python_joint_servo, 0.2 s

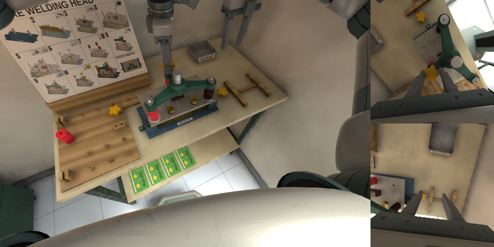R joints 97 44 -87 85 95 -98 27, 673 -317 188, 0 0 -100, 25 -97 0, 63. L joints 105 9 -96 88 104 -86 -21, 596 -48 187, 0 0 -100, -99 15 0, 47. Torso joints 688. Base. Camera 124 -15 549, 51 -10 -85, -20 -98 0
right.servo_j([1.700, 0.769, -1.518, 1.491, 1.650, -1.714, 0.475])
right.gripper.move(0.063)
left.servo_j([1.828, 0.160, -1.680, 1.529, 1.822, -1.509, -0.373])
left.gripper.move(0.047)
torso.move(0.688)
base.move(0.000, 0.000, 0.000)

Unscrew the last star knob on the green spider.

right.servo_j([1.700, 0.768, -1.518, 1.489, 1.650, -1.714, 0.474])
left.servo_j([1.867, 0.149, -1.739, 1.517, 1.874, -1.466, 0.225])
left.gripper.move(0.037)
